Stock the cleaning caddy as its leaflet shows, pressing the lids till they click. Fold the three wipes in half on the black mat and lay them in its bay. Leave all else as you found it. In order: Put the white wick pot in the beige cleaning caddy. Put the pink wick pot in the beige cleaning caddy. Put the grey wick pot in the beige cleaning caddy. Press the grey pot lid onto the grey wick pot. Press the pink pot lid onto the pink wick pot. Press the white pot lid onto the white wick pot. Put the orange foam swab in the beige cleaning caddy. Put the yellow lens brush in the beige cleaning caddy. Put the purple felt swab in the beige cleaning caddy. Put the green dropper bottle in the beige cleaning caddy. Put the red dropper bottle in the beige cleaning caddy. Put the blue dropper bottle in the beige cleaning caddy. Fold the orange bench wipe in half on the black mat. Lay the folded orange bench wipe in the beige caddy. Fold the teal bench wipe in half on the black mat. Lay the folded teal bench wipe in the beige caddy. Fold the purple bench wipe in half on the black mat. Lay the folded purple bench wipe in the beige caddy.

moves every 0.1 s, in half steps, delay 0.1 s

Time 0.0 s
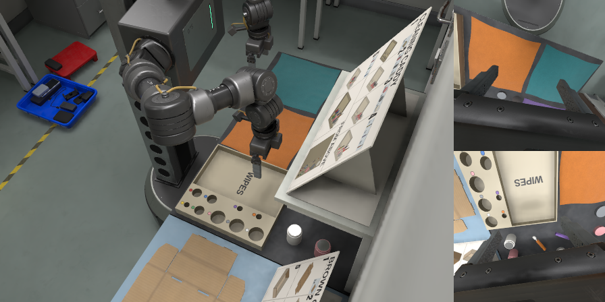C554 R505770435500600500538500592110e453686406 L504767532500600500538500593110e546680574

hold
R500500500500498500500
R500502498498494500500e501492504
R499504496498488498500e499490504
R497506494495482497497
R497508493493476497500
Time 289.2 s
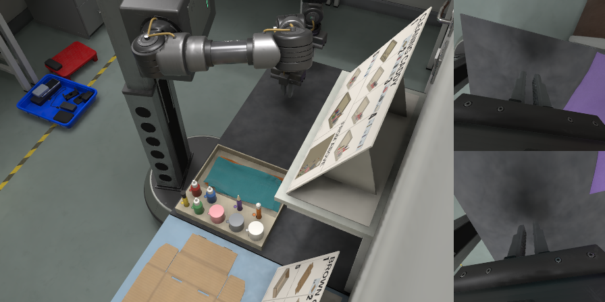C554 R528801528500600500589500453014e525702475 L552801573500600500588500453014e550700626

R521506494 L521504494
R539510488 L539510488
R552512486 L554514485
R568516483 L570516482
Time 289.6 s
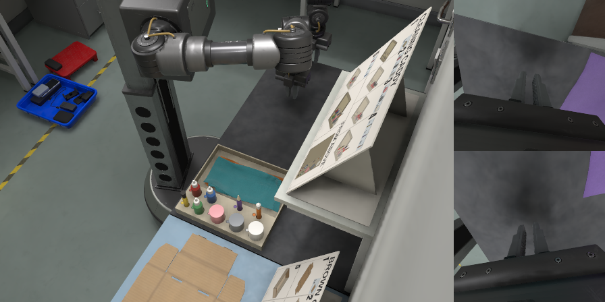C554 R534802527500600500588500453014e525703475 L557802572500600500588500453014e550701624

R578520481 L579518479
R584522480 L585520475
R584520480 L585522475e503516444
R584520480 L585520477
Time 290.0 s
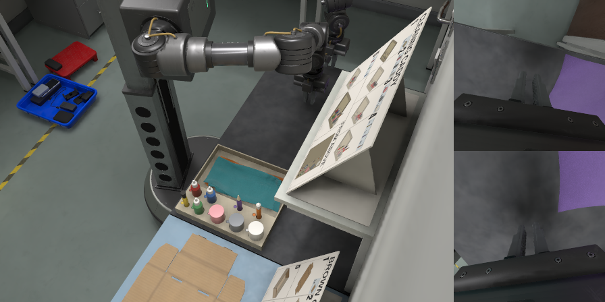C554 R550806523500600500588500453014e525706475 L574806567500600500588500453014e551705617

R580520480 L583520478
R568522483 L570522480
R553526488 L556526483
R537528489 L539528488
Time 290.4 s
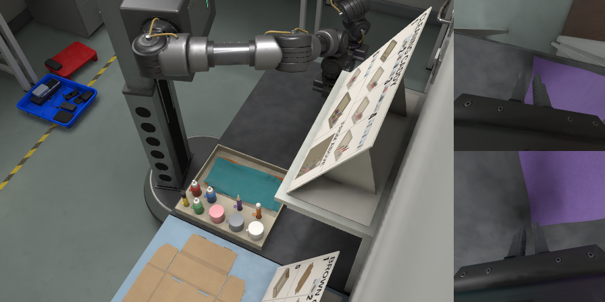C554 R565811519499600500588501453014e526710481 L589811563500600500588500453014e551710603

R525526493 L525526491
R514522497 L513522493
R506516499 L507518497
R502514498 L504514499500500500500
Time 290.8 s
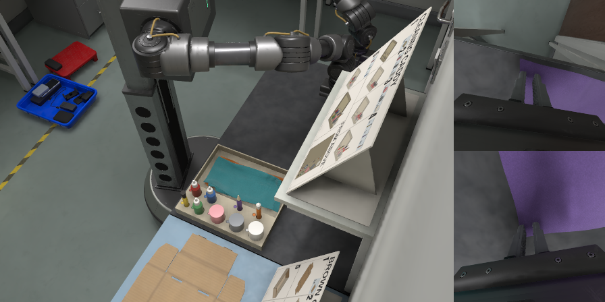C554 R570816518500600500588500453014e526716486 L594816562500600500588500453014e549717595

R500510500 L502510500
Le498514498
hold
hold
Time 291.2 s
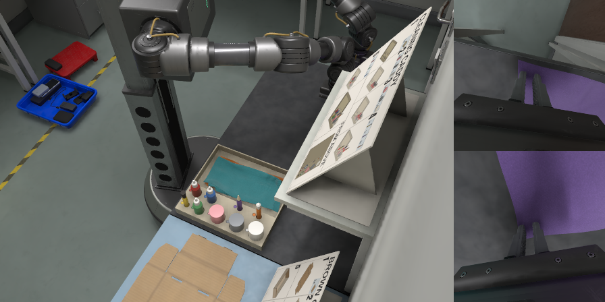C554 R570817518500600500588500453014e526717487 L594817562500600500588500453014e549719594

hold
R491504504 L491504504
R482502510 L479504508
R470502514 L468504514
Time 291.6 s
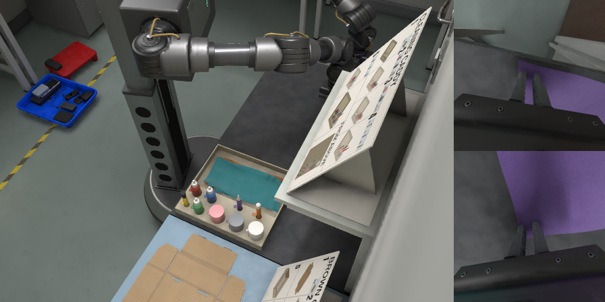C554 R569817518500600500588500453014e526717487 L594817562500600500588500453014e549719595

R464504515 L463504517
R460504516 L461504518
R459502518 L461504518
R461504518 L461504518
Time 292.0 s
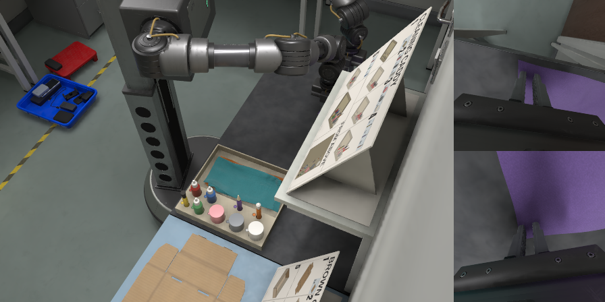C554 R562817521501600500588499453014e526716484 L587817565501600500588499453014e551717603

R461504518 L459504518
R459504518 L459504518
R459504518 L461504520
R458504516 L461504520
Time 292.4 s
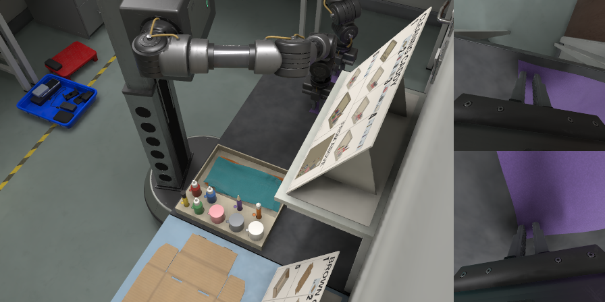C554 R555817525501600500588499453014e526715482 L579817568501600500588499453014e551716612

R460504516 L461504518
R461504518 L459504518e499496529
R461504518 L459504518e499496527
R459504518 L459504520e500496522
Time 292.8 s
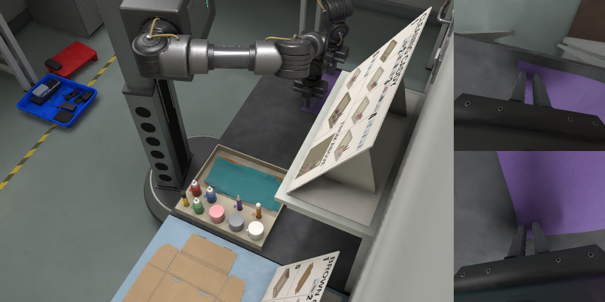C554 R547817528501600500588499453014e526715481 L572817571501600500588499453014e551715618

R459504518 L461504520e499502525
R459504518 L461504518e497504527
R460504516 L461504518e497500525
R466504515 L464504515e498498519
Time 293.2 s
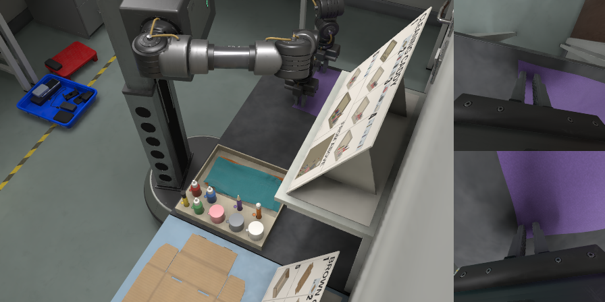C554 R540817531501600500588499453014e526716481 L564817574500600500588499453014e550715623

R474504511 L474504513e498502513
R483502507 L483504507e499508506
hold
L496504503
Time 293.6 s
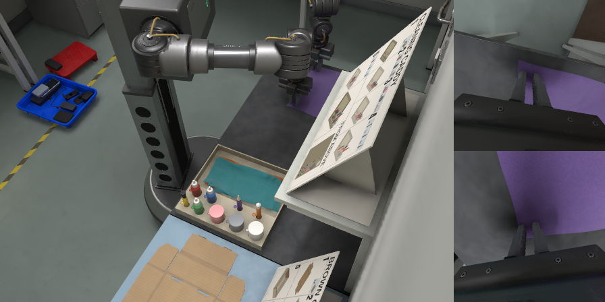C554 R536817533500600500588500453014e526716482 L560817576500600500588499453014e550715626

hold
hold
R498494500 L498494502
R498486500 L498486502500500500503
R504476499 L502476500500500500500
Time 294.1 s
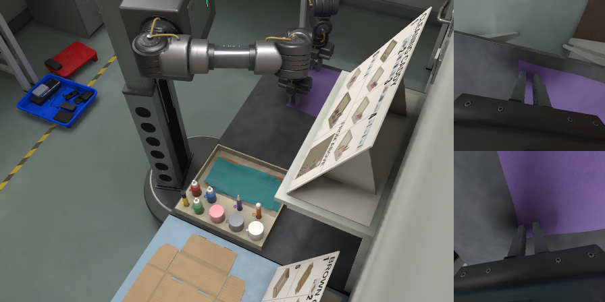C554 R535817533500600500589500454014e526716482 L560817576500600500588500453014e550715627

R509470494500500500512 L507472495500500500511
R522472488 L522472488
R535478479500500500523 L535478481500500500511
R544482475 L544482475
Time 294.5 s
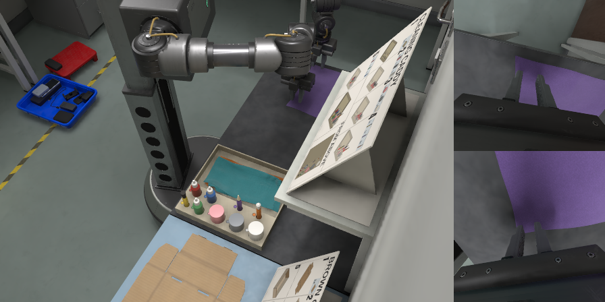C554 R538811531500600500589500454027e526712480 L563811575500600499588500453033e550711626

R548486474500500500509 L548484472500500500507
R548488474 L548486472
R548490474 L548488474
R546494475 L548494474
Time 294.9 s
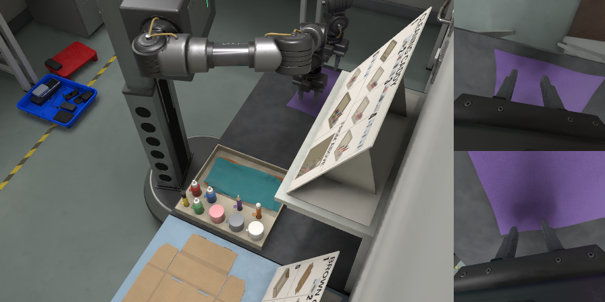C554 R548808526500600500589500454043e526709478 L572808570500600500588500453044e551710620

R544498475 L544498475
R537498481 L535500479
R526500487 L526500487
R511500494 L513500493
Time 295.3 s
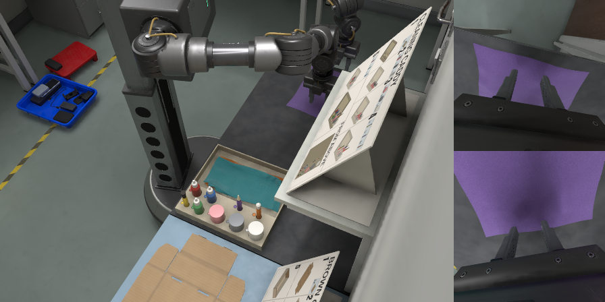C554 R557808522500600500589500453043e526708478 L581808565500600500588500453044e551710612

hold
hold
R500500500
hold
R500506498 L500506500
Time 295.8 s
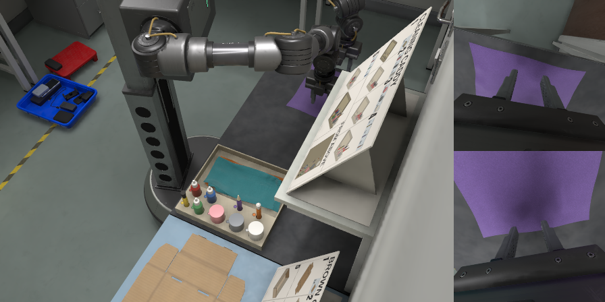C554 R557808521500600500589500453043e526709478 L582808565500600500588500453044e551710610

R499516496 L500516498
R501528494500500500497 L499528496502500500496
R502534491 L501536494
R502534491 L503534495500500500495
